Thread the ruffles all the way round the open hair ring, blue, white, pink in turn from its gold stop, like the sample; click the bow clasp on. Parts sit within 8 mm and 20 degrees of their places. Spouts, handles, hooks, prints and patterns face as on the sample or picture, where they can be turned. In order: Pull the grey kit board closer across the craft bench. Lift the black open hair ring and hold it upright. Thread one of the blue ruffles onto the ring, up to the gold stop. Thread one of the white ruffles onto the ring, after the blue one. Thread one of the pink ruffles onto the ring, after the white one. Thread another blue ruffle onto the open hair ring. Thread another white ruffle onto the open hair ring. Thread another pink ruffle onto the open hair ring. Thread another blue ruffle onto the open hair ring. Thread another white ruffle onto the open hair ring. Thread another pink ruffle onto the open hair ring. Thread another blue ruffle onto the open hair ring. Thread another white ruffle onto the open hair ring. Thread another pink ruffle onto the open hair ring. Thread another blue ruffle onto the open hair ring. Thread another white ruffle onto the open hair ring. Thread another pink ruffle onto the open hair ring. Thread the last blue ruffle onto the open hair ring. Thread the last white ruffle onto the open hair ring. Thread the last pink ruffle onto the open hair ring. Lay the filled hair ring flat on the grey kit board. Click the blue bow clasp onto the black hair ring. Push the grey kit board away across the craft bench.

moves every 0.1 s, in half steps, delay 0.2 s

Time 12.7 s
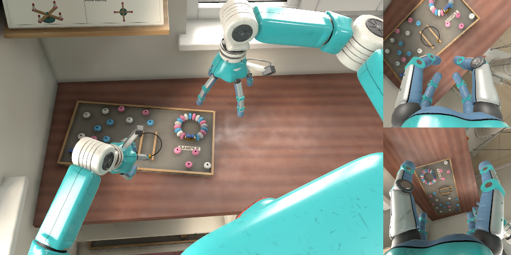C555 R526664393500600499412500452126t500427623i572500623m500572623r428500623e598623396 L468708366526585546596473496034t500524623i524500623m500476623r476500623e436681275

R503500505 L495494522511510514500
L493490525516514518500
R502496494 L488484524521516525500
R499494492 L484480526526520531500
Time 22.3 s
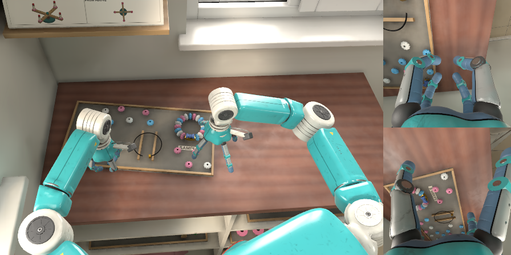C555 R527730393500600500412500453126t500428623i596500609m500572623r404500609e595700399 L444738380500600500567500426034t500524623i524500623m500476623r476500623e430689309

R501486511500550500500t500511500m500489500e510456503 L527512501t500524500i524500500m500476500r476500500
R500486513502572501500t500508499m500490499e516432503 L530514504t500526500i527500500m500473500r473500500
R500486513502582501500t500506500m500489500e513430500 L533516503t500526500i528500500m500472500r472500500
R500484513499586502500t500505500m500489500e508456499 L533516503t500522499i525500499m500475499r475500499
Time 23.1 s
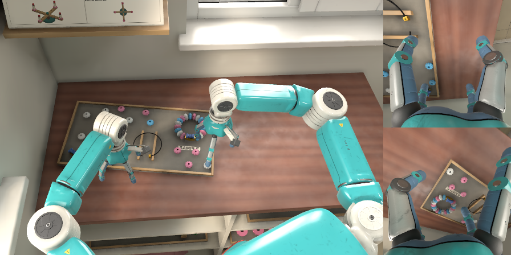C555 R527726399500600500406500534085t500448623i596500609m500546623r404500609e598684399 L455745382500600500567500426126t500571623i571500623m500429623r429500623e434693313

R501490508t500508500m500488500 L533516503
Rt500508500m500487500 L533516503
Rt500512500m500489500 L532516502
Rt500512500m500494500 L532518502
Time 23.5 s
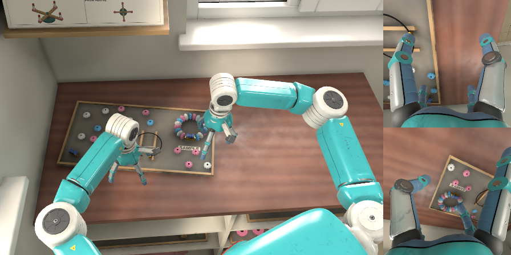C555 R527724401500600500409500542061t500458623i596500609m500532624r404500609e598683399 L463748383500600500567500426126t500573623i573500623m500427623r427500623e437695316

Rt500512500m500496500 L529522503
Rt500503499m500495498 L525528504
Rt500511496i499500501m500481492r502500501 L519536502
Rt500505500i500500499m500499500r500500499 L513544500
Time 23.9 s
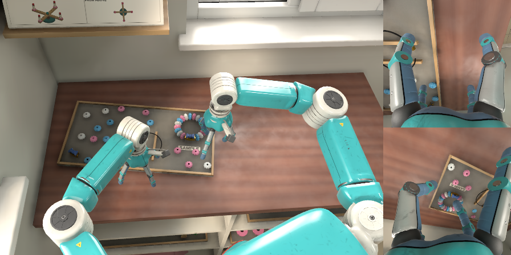C555 R527724401500600500409500541039t500472623i596500609m500524624r404500609e598683399 L469754384500600500567500426126t500573623i573500623m500427623r427500623e439698318

Rt500503501m500504502r499500499 L506544499
Rt500499501i501500499m500504502 L501538498
Rt500500501m500504501 L501526498
Ri502500498
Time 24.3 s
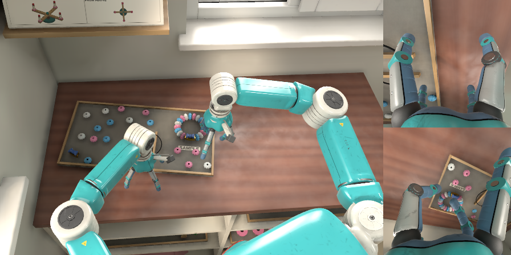C555 R527724401500600500409500541029t500477623i594500611m500520622r404500608e598683399 L471763384500600500567500426126t500573623i573500623m500427623r427500623e441703319

Ri503500497
hold
Ri502500498
L500500497
L500502497
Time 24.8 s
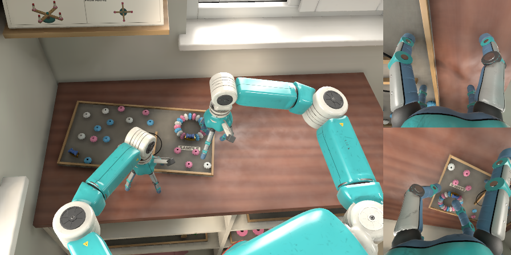C555 R527724401500600500409500541031t500477623i594500611m500522623r403500608e598683399 L471766384500600500567500426126t500573623i573500623m500427623r427500623e441704319

L500504500
Ri502500498 L500506500
L501498498
hold
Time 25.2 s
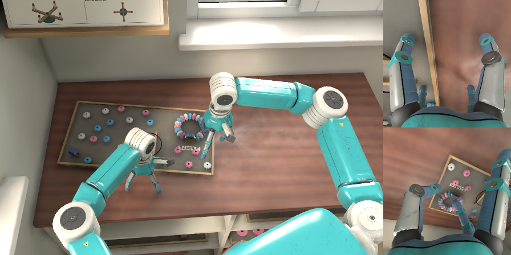C555 R527724401500600500409500541032t500477624i593500612m500522623r403500608e598683399 L471766384500600500567500426126t500573623i573500623m500427623r427500623e441704319

Ri502500498
hold
Ri502500498
Ri502500498
Li500500501
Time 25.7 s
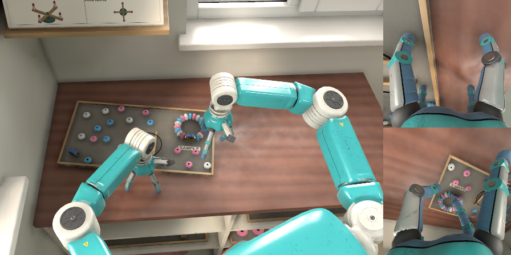C555 R527724401500600500409500541032t500477624i591500613m500522623r403500608e598683399 L471766384500600500567500426126t500573623i573500623m500427623r427500623e441704319

R500494503500510500500 L502498491
R501490508500524500500i504500497 L504498483
R500486510500546500500 L507500475
R500484510500568500500 L509500469
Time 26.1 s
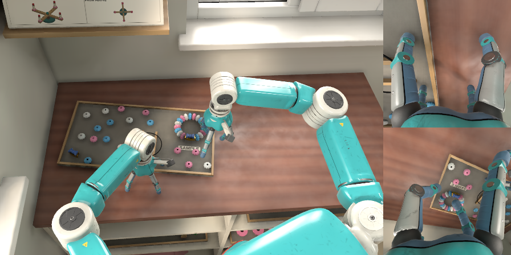C555 R527724402500600500411500546032t500477624i590500614m500522623r403500608e598683399 L471766383500600500567500426126t500573623i574500623m500427623r427500623e441704319

R500484513500582500500i503500497 L511500458499500502500i497500500
R500486513500586500500i503500497 L514500444i496500501
R500484510500574500500i503500497 L517500437m500504501
R500484510502554501500 L518500433i495500502m500505502
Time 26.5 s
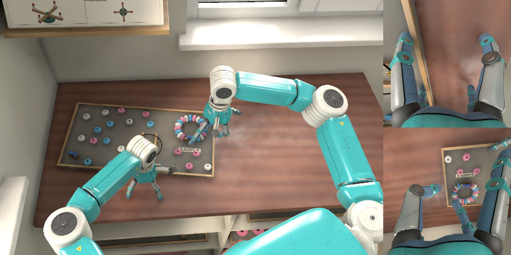C555 R526721405500600500446500584032t500477624i593500611m500522623r403500608e597682399 L473766377500600501567501426126t500573623i575500622m500424622r427500623e437704315

R500486513502532501500 L518500433
R500486513 L518500435i494500502
R499488507500502500500 L518500440m500506502
R502492501 L515500446i493500503m500506503
